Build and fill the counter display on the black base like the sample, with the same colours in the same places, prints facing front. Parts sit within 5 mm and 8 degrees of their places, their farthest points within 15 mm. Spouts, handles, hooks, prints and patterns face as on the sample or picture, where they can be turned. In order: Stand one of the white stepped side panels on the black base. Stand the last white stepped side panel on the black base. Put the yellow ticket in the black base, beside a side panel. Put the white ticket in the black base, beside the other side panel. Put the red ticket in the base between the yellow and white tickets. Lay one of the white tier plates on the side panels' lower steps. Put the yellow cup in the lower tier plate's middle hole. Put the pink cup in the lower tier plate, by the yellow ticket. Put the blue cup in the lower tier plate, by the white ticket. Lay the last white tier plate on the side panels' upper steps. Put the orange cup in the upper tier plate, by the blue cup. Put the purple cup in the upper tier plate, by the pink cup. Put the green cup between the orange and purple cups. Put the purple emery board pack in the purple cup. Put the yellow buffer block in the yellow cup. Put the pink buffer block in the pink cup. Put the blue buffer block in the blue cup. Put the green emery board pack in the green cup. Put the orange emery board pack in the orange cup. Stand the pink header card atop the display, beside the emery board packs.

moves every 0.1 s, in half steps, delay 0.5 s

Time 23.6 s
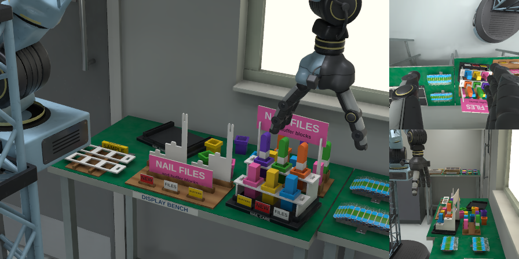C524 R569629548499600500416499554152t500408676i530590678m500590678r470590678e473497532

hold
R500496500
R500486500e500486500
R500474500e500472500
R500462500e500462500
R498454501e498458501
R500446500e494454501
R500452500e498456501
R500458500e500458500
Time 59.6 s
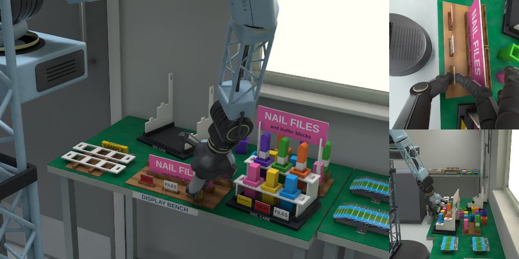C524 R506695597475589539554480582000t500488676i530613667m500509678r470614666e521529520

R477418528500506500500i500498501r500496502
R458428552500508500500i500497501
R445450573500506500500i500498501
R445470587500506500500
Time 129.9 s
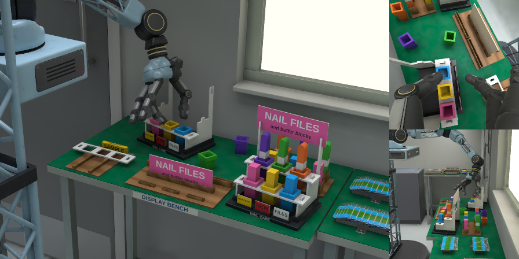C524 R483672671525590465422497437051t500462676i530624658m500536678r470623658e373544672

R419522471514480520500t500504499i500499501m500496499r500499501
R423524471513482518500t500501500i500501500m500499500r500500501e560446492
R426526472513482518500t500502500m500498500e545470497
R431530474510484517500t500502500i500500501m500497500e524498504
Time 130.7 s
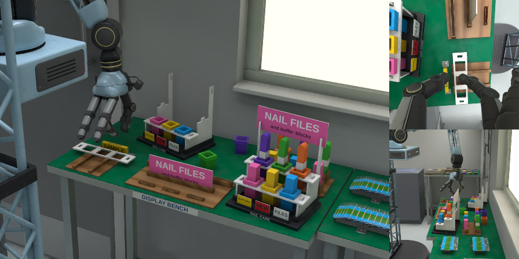C524 R445681658508599493446498416020t500477676i530625656m500520678r470625657e383510665

R497512499t500501500m500498500
Ri500504496m500501500
Ri500505496r500502498
Ri500503497m500501500
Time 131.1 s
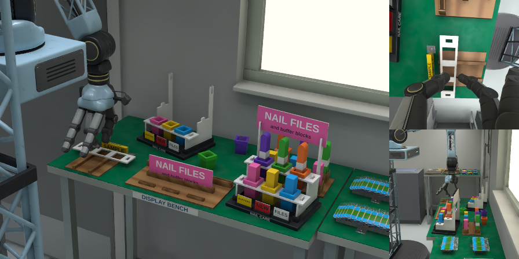C524 R435689654500600497453498412014t500480675i530621661m500517678r470624658e382516668

R502502499i500503497
R500510500
R500518500
R500526500
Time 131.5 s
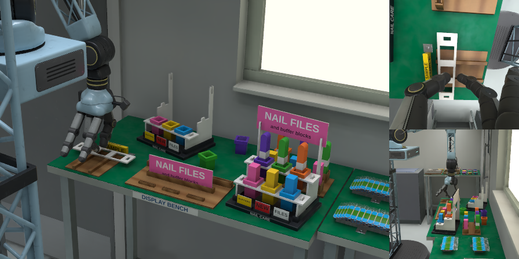C524 R435690654500600497453498412014t500480676i530622660m500517678r470623659e382518668

R500530500
R500524500
R500514500
hold
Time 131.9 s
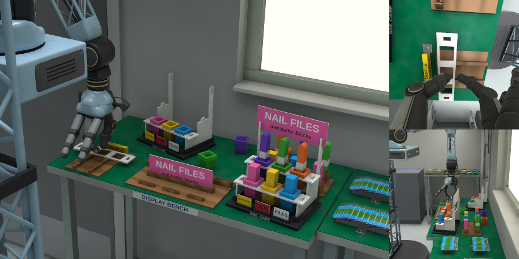C524 R435693654500600497453498412014t500480676i530625657m500517678r470623659e382520669

R499502498501498502500
hold
R500502500500500500500t500502500m500498500r500502498
Rt500504500m500496500
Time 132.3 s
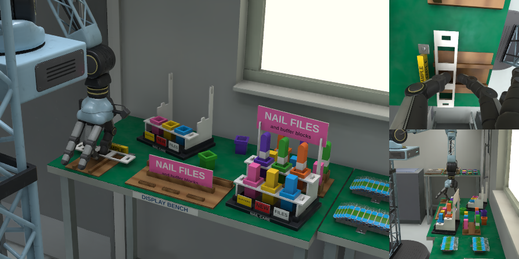C524 R435697654500600497453498412014t500480675i530625657m500517678r470623659e382526671

Rm500495500
Rt500504500m500495500
Rt500504500m500495500
Rt500504500m500495500
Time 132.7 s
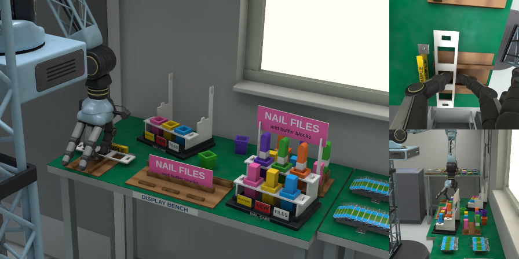C524 R435697654500600498453498412013t500481675i530625657m500517678r470622659e382526671

Rt500504500m500498500
Rt500503499i500499501m500494497r500502498
Rt500508496i500493506m500486493r500499501
Rt500513494m500478489r500495504
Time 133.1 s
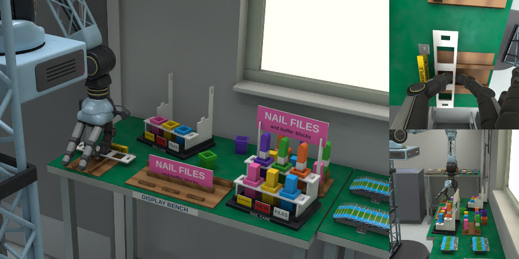C524 R435697654500600498453498412005t500484675i530625657m500512678r470622660e382526671

Ri500492506m500480490r500492506
Rt500513494i500492506r500491507
Ri500492506r500492506
Ri500492505r500492505
Rt500512495i500492505r500496503
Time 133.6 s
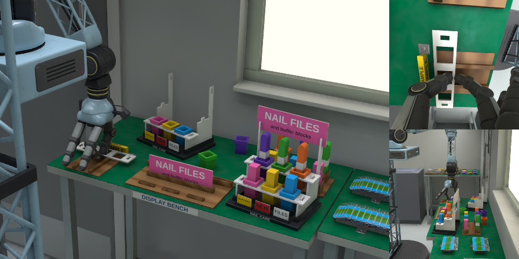C524 R435697654500600498453498412001t500486675i530620661m500509677r470620661e382526671

R501496497i500492505r500497502
R501482497i500492505r500496502
R509464505500502500500i500492505r500499501
R527446516500506500500i500493503r500499501
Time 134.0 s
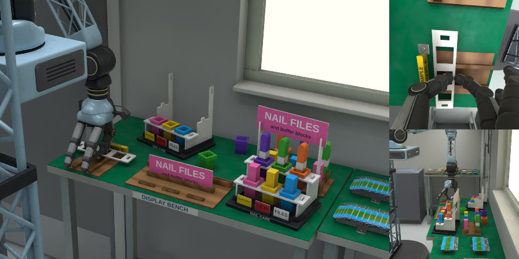C524 R435697654500600498453498412000t500486675i530609668m500509677r470608670e382526671

R547438527498510501500r500497501e554430484
R566438534498514501500i500497501r500500499e559440484
R575444540498516501500i500497501r500502499e553454487
R582450544498516501500e542474492
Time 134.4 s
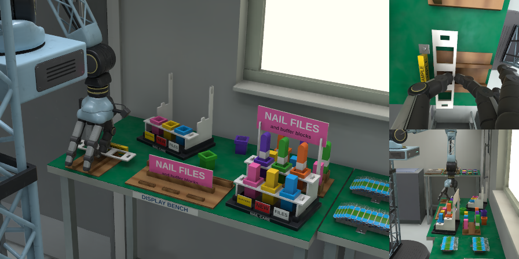C524 R435693654500600498453498412000t500486675i530601673m500509677r470605672e383522670

R584456545499514503500e530490498
R584458545498514501500e522500501
R583458548498514501500e521504503
R584458550500514500500e522508505
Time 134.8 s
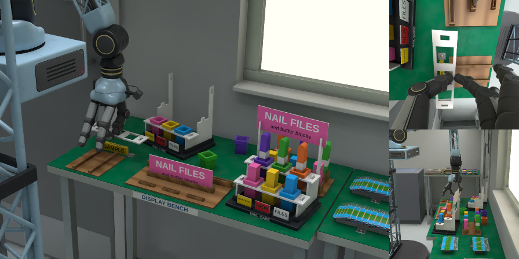C524 R448680661499600497444497417000t500486675i530596675m500509677r470601674e395509666

R584464550500510500500
R583474552
R579488554
R569508550
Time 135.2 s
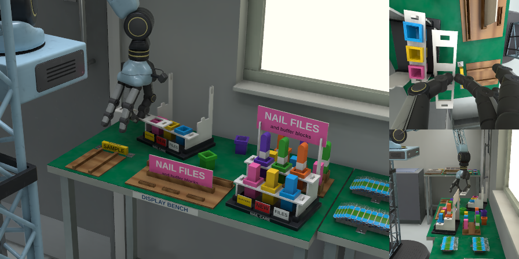C524 R466671671497600496436495424000t500486675i530594676m500509677r470606672e400508666

R552524538
R528526523
R510520508
hold
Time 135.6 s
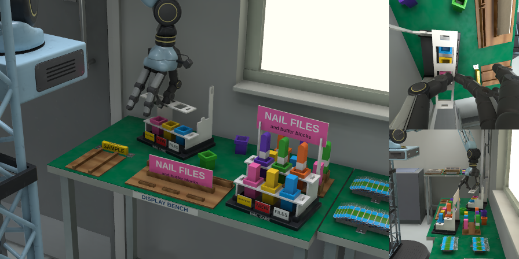C524 R484665683497600496432494427000t500486675i530594676m500509677r470606672e408513668

R500504500
hold
hold
R497506499
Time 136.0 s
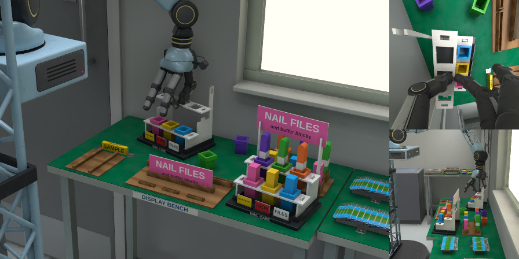C524 R492670688497600495432494427000t500486675i530594676m500509677r470606672e413520671

R497516499498500501500
R500522500
R500522500
R499520498
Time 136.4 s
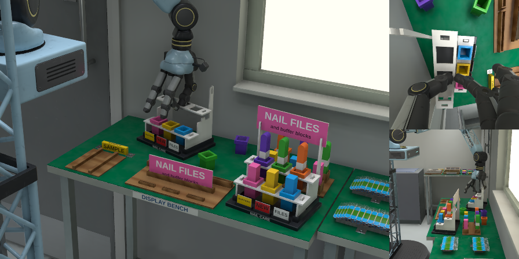C524 R492671688497600496432495427000t500486675i530594676m500509677r470606672e413520671

R499518498
hold
hold
R500500500
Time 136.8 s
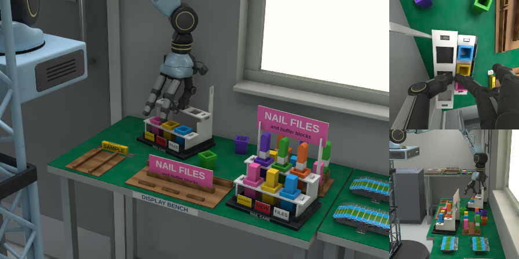C524 R491675688496600495432494427000t500486675i530594676m500509677r470606672e414524672

hold
Rt500510496m500485493
Rt500503499m500495498r500501500
R500502500t500499500m500501500
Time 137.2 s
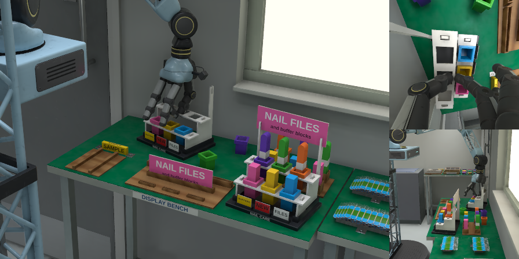C524 R491677688496600495432494427000t500486675i530594676m500509677r470606672e415525672

hold
Rt500499500r500500501
Rt500499500m500500499r500498502
Rt500497500m500503500r500499501
Rt500496500
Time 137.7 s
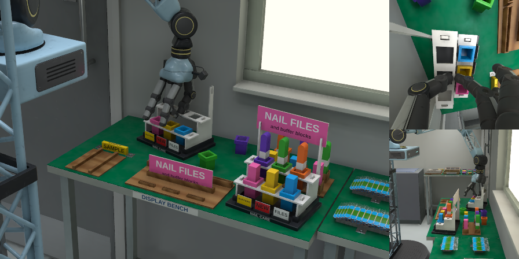C524 R491677688496600495432494427001t500486675i530594676m500510678r470606672e415525672

R502498499m500503500r500501499
R502484499i500513494m500504500r500508494
R502466499501502502500i500520489r500510493
R506440499501510502500t500495501i500520489m500506501r500512491
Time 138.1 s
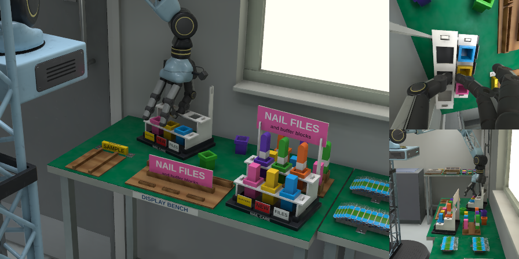C524 R491677688496600495432494427004t500484675i530594676m500512677r470605672e415525672

R514422498500518500500t500492501i500516489m500509501r500512491
R530410499501526502500t500489500i500512491m500511500r500510492
R545410497501532502500t500488500i500506495m500512500r500507494
R562416496501534502500t500487500i500505496m500512500
